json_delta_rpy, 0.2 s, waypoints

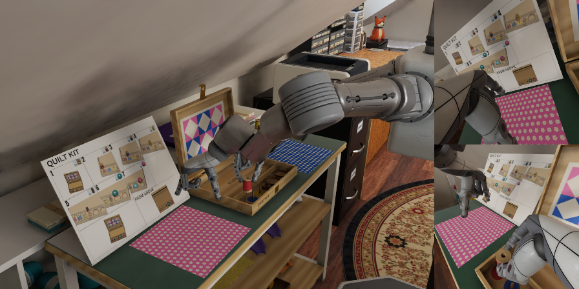R 492 312 100, -28 45 -85, 87 49 -3, 13, tips 15 30 134, 16 71 135, 7 49 68, -11 46 60. L 545 503 119, 0 0 -100, -90 -43 0, 73, tips 9 10 133, 17 -111 135, 7 -47 81, -11 -43 72. Base. Camera -113 1351 738, 52 -75 -40, -82 -57 0

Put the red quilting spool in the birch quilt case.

{"right": {"position": {"x": -3.7, "y": 16.8, "z": -0.1}, "rotation": {"roll": 3.6, "pitch": 0.1, "yaw": 1.0}, "grip": 0.00, "thumb": {"thumb_x": -1.0, "thumb_y": 16.0, "thumb_z": -5.0}, "index": {"index_x": 2.0, "index_y": -14.7, "index_z": -4.6}, "middle": {"middle_x": 0.0, "middle_y": 0.0, "middle_z": -0.1}, "ring": {"ring_x": 0.0, "ring_y": -0.7, "ring_z": 0.1}}, "left": {"position": {"x": 0.2, "y": -0.4, "z": 0.0}, "thumb": {"thumb_x": 0.0, "thumb_y": -0.3, "thumb_z": 0.1}, "index": {"index_x": -0.1, "index_y": -1.8, "index_z": 0.0}, "middle": {"middle_x": -0.2, "middle_y": 0.2, "middle_z": 0.2}, "ring": {"ring_x": 0.2, "ring_y": 0.0, "ring_z": 0.7}}, "base": {"forward": 0.0, "left": -0.1, "turn_left": 0.0}}
